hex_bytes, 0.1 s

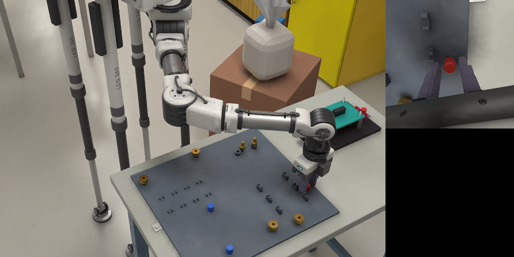R 315 1018 910, -1 100 0, 77 0 63, 30. Base. Camera 1038, 0 66 75, 100 0 0

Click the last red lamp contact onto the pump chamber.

800800800800800800FFF800800800
